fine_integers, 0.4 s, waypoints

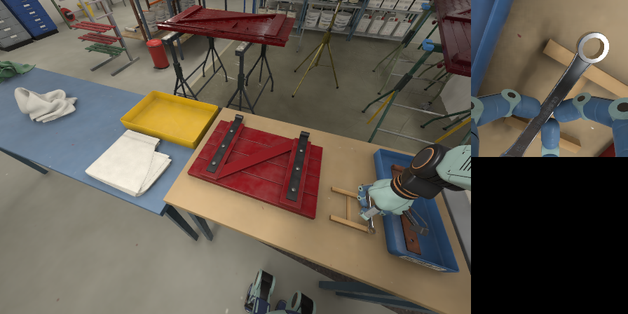R 390 -42 47, -1 0 -100, -13 99 0, 12, tips 0 -18 133, 10 7 132, -10 7 132. Base. Camera 39 244 582, 52 27 -81, 46 -89 0
38992,-4191,4672,1981,-31298,-44,1247,0,-1823,13257,1031,681,13151,-1005,678,13165,0,0,0

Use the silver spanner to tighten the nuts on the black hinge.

37734,-37,8547,-459,-31811,-749,0,0,-1378,13022,732,380,12851,-704,377,12864,-6,-3,0
